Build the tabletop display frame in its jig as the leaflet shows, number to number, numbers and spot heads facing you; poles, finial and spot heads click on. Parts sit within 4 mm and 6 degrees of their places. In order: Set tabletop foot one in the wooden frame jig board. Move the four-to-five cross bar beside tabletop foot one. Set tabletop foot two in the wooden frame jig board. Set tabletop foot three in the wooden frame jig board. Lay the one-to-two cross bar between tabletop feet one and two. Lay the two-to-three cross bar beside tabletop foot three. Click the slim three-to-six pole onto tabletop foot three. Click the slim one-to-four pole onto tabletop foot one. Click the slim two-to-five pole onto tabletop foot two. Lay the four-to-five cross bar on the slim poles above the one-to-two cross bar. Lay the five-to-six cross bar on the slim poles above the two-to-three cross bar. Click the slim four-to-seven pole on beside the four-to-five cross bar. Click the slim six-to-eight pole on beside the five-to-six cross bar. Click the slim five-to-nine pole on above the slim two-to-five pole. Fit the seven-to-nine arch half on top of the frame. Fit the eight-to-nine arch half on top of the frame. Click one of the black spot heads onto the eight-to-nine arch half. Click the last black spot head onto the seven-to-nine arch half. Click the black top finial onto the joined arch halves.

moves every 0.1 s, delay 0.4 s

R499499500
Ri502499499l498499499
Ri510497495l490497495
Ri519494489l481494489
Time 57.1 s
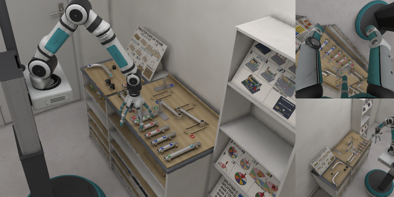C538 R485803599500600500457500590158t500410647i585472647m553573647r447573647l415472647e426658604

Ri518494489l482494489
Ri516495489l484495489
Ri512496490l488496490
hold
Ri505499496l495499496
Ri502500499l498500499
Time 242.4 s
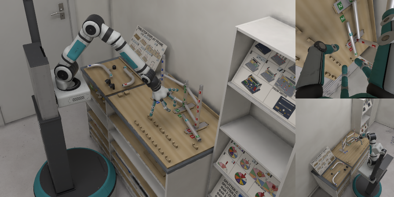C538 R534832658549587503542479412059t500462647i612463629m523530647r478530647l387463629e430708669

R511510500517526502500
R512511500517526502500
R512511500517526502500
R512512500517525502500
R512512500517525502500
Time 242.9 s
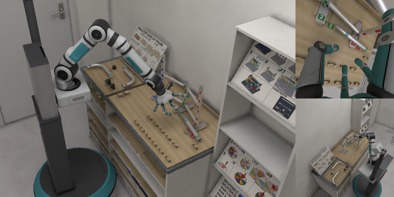C538 R541838658547588507495510401059t500462647i612463629m523530647r478530647l387463629e437714667

R513513500517525503500
R514513500517525503500
R514514500517526503500
R515515500517526503500
R515516500516523503500
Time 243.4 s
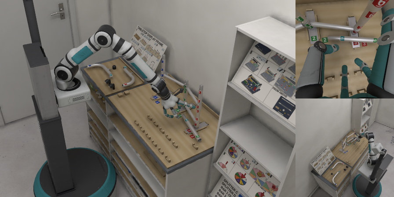C538 R547845658547587512454536419059t500462647i612463629m523530647r478530647l387463629e443720666

R514516501513518502500
R511514501508512501500
R508512502504505500500
R505507502
R501503501
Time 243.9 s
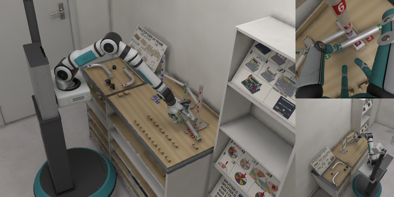C538 R556854659548586517421551465059t500462647i612463629m523530647r478530647l387463629e453731663

hold
hold
R503507501500501498500t500502500m498498500r502498500
R508516502500501497500t500505500m497496500r503496500
R510519503m497496500
R509515503t500505500m497496500r503496500
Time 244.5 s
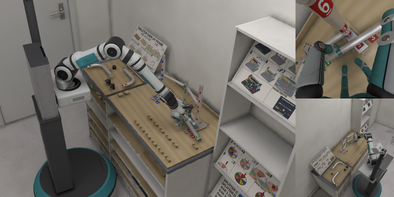C538 R559858659548586518420552470059t500462647i612463629m523530647r478530647l387463629e455735663

R506511503t500505500m497496500r503496500
R504507502t500505500m497496500r503496500
Rt500505500m500499500r503496500
Rt500505500r503496500
Rt500505500r503496500
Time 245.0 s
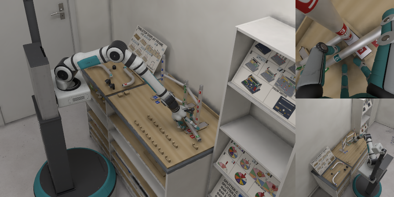C538 R564866661550585518421553471049t500468647i613463629m519527647r481526647l387463629e460743663

Rt500505500r503496500
R501501502t500505500m501499500r503496500
Rt500499500r503496500
Rt500499500m501499500r503496500
Rm501500500r503496500
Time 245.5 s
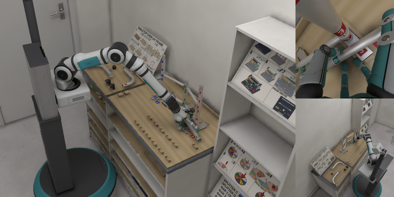C538 R564867660550585517420553471040t500475647i613463629m519528647r485521647l387463629e460744663

Rr503495500
Rr504495500
Rt500506497i500500501m498496499r504495497
Ri498501502l502500501
Ri497501503l502501502
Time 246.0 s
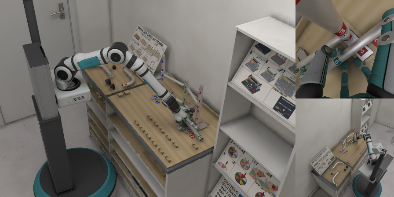C538 R564867661550585517420553471036t500476647i613463629m520529646r489516647l387463629e460744663

Rt500505498i495502504l503501503
Rl504501503
Ri497501503l503501503
hold
Ri499500501l502501501
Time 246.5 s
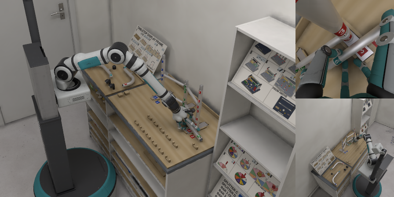C538 R564867661550585517421553471033t500478646i611464630m520529645r491514647l389464631e460744663

Rl500500499
hold
Rl500499500
hold
R501499501
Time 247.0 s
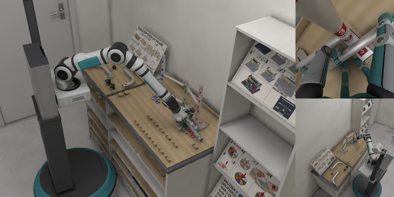C538 R564867661550585517421553471033t500478646i608465634m520529645r491514646l392465634e460744663

R501498501
R501496501
R500495501
Rm498494499r501494497l500501500
Rt500505498i499500501m497493498l501501501
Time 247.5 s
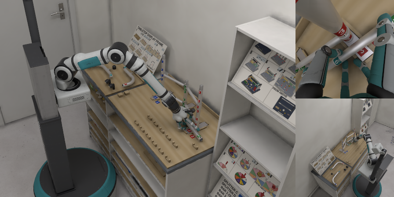C538 R564867661550585517421553471033t500478646i607465634m520529645r491514646l393464634e460744663

R500497501m496492497r502493496
Rt500506497i498501501m496491497r503493496l501501501
Rt500507497i498501501r503492496l502501501
Rt500508496i498501501m495490496r504492496
Rt500508496i499500501m495489496r504491495l502500501
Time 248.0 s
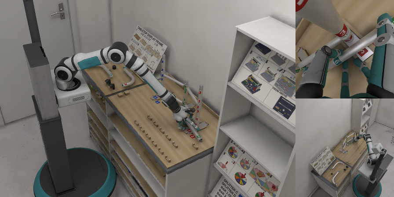C538 R564867661550585518421553471033t500479646i607465634m520530646r491514646l394465635e460743663

Rt500509496m494488496r505490495l501500501
Rt500509496i498501501m494488495r505489494
R500495501t500509495i498501502m493487494l501501501
R500493501t500510495r506487493l502501501
R501491502i499500501m493487494r506486492l502501501
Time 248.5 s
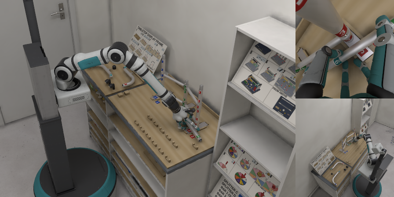C538 R564867661550585518421553471032t500480645i604466636m519530646r491515646l396466636e460743663

R501491502t500511494r507485491l502500501
Rt500512494m496492498r508484491l501500501
Rt500513493i498501501m498497500r508483490l501500501
Rt500513493m498498500r509482489l502501501
Rt500514493i498501501m498497499r510481488l502501501
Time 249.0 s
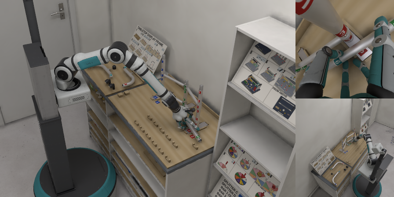C538 R565865661550584518421554471024t500481645i602467638m514520642r492515647l399467638e459742663

Rt500515492i498501501m497496498r511480487l502501501
Rt500516491m497496498r511479487
Rt500517490i498500501m496495497r511478486l501500501
Rt500518489m496495497r511477485l502501501
Rt500519489i498500501m496495497r511476484l502501502
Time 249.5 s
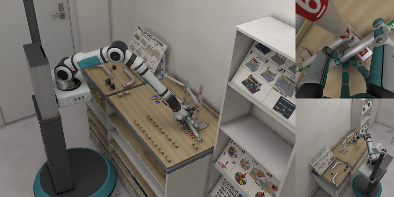C538 R565864661550584518421554471020t500482645i599468639m511516641r492515647l401468639e459742663

R499501500t500520488m496495497r512475484
R499503500
R499504500t500521487i498501501m496494496r512474482l502500501
R499504500t500522486m496493496r512472480
Rt500523485i498501502r512471479
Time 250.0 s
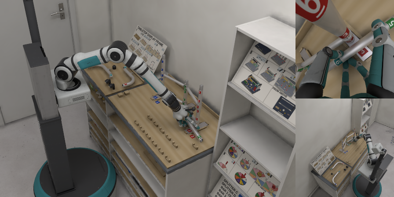C538 R565864661551584518421554471019t500482645i597468641m509515641r493515647l403469641e459742663

Rt500524485m495492495r512470479l502501501
hold
Rt500523485i498501501m495491495r511471479l502501501
Rt500518489m497493496r509477485
Rt500506497i500500499m499498499r503492496l500499500
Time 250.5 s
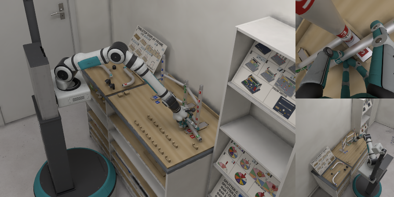C538 R565866661551584518421554471015t500484644i595469642m508514640r495514646l405469642e460743663

Rt500499500i502499499m500501500r500501500l499499499
Rm501501500r499501500
Rt500499500
R499500500m501502500r499500499
Rt500498499m502503500r498502499
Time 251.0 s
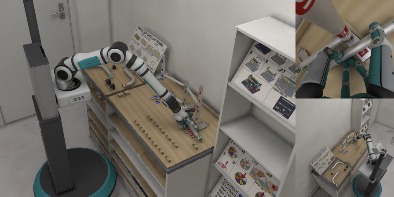C538 R565866661551584518421554471016t500484645i593470643m508514641r495514647l406469643e460743663

Rt500496499m502503500r497504499
Rt500496499m501502500r498503500
Rt500496500m500500501
Ri502500499r499501501l498500499
R498498502t500498501i509497494m503502503r496502500l491498495
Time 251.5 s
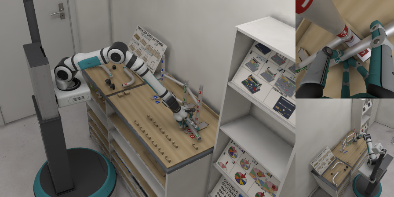C538 R565866661551584518421554471020t500481645i595469642m509516641r494516646l406469642e460743663

R498499504t500498502i512496492m504503504r494503500l489497493
R498499505t500498502i512496491m505503504r494503500l489496492
R499500505i509497492m503502503r496502500l490497492
R499499503l492497494
Rt500499500r499500500
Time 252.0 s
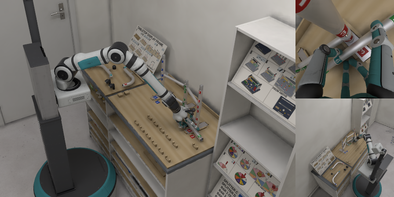C538 R564866661550584518421554471028t500476645i597468641m510518642r491519647l403468641e460743663

Rl497499498
Rl499500499
R499499500500499500500t500502500i506498495m500499500r500499500
R500501499500496501500t500505500m498496500r502496500
R501503498500493502500
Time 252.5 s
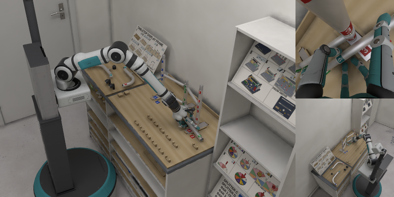C538 R564867663551584518421554471036t500474646i607465634m515521646r485522646l388463630e460743664

Rt500505500m497497500r503496500
Rt500499500m497497500r503496500
Rt500499500m497497500r500501500
Rm497496500r499501500
Rm497496500r499501500
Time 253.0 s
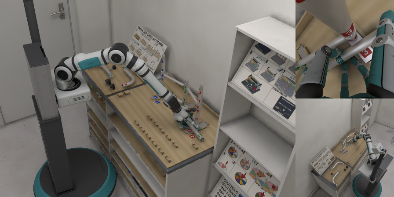C538 R565868663548585521422552465029t500478647i611464631m513518646r487518647l390464632e461745663

Rm497496500
Rt500513494i500500499m494492495r507490495l498499498
Rt500525485i497501502m489483487r513481488l501500501
Rt500533477i495502505m484476479r518476481l504501503
Ri494502505r514479483l506502505
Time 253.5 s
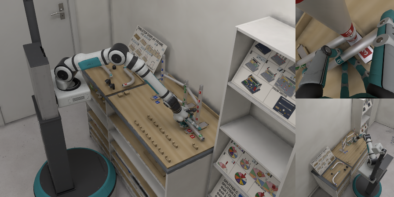C538 R565868663548585521422552465027t500476647i611464631m510514647r487518647l390464632e461745663

R499498500i495502504m487475480r511480485l507502505
R498494499r508480487l506502505
R496489499i496501503l506502504
R492482497m488474480r507480487l506502504
R485478494499499500500m489474480l503501502
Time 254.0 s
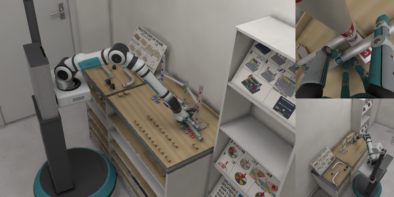C538 R565868663548585521422552465017t500480645i604466637m507514645r494514643l395466636e461745663

R475480487496497501500l504501502
R465485481492494501500
R456490475486487501500
R450490474480481500500t500531478m490473480r506479487l503501502
R454482481478478499500m491473480l504502502
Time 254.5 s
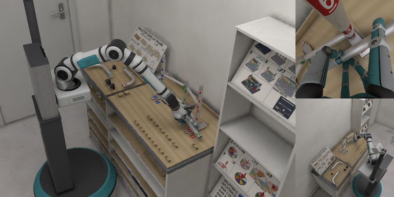C538 R560860660547586521422552464017t500480645i600467640m507514645r494513643l402468641e457739663

R462473492479476498500
R473467502480476496500
R482465508480475495500t500531477m491472480r505479488l502501501
R488465511480475495500
R490467511480476495500
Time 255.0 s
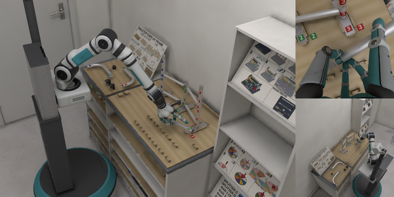C538 R536851648545589506443534425017t500480645i600467640m507513645r493513643l408470644e442719662

R491468512480476494500t500532477m492472480r503479488l501500500
R491468512480476494500
R492468511480477494500
R492468511479477494500
R492469511479477494500t501531477m493472480r502479489
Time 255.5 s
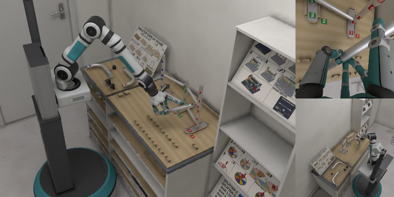C538 R529833653554584496486504401017t500480645i600467640m507513645r493513644l410471645e427706669

R492470510479478494500
R492470510478479494500
R492469511478479494500m494472480r501480489
R492469511477480494500
R492470510476480494500t501531477m494471480r500480490
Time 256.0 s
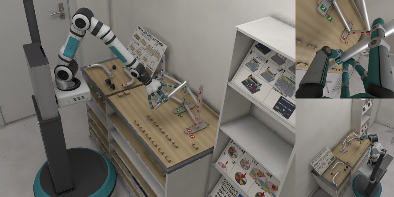C538 R526816659566574490526465410017t500480645i600467640m507513645r493513644l411471645e412698674

R492470510476481493500
R493469510476481493500
R493469511476482493500t501532477m495471480r499480490
R492469510475483493500
R492469510475484492500t501532477r498480491
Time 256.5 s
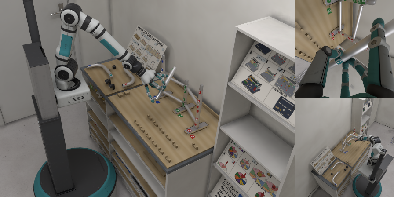C538 R522801664578562488546431444017t500479646i600467640m508513645r493513644l411471645e400695676

R493469511474484491500
R495469512474485491500
R498470513474485491500
R504471516474486491500t501532477m496471481r497480492
R510474519473486492500
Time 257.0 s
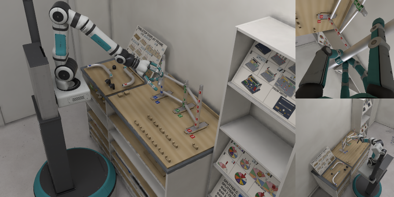C538 R519784670589545490545411497017t500479646i600467640m508513645r493513644l411471645e385693678

R519480520473487492500
R526486521473487492500t501532476r496480491
R532493522472487493500
R536497522472488493500
R538499523472489492500t501532477m497470481r495480492
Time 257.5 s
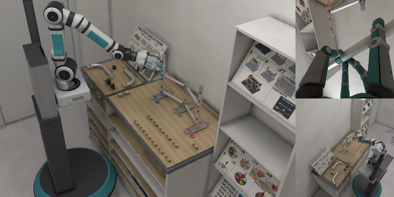C538 R521769679597526498523418552017t500479646i600467640m508513645r493513644l411471645e377693678

R540500523472489491500
R543501525472489490500
R544502526473490489500t501532477r494480492
R540505524478492490500
R533508519484494492500t501532476m498470481r493480492
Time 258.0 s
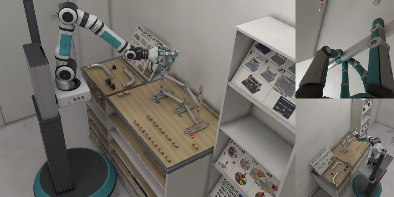C538 R542766694599512511495459591017t500479646i600467640m508512645r493513644l411471645e400695680

R520510511491496495500
R508511504
R500507500499500499500
Rt501532476r492481492
hold
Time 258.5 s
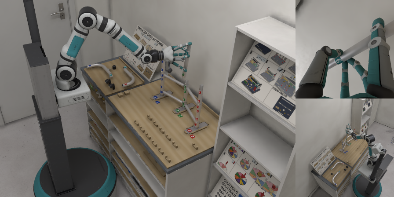C538 R561769706598502522478496598017t500479646i600467640m508512645r492512644l411471645e422703683

hold
hold
hold
R499499498t501533476m499470481r491481493
Rt501533476
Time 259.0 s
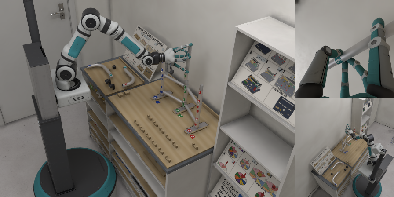C538 R561771706598502522478497598017t500479646i600467640m508512645r492512644l411471645e423704683

Rt501533476
Rt501533476
Rt501533476
Rt501533476
R500501499500501499500t501533476r490481493
R500503500499502497500t501533475
R500505500499502496500t501533475
R499505500t501533475
R499505499500501499500t501533475
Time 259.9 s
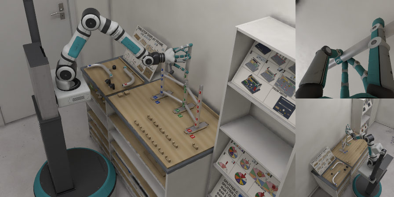C538 R561771706598502522478497598018t500479646i600467640m508512645r492512644l411471645e423704683

R499504499t501533475
R499504499t501533475
R499504499t502533475r490480493
R499505499t502533475
R499505499t502533475r489480493
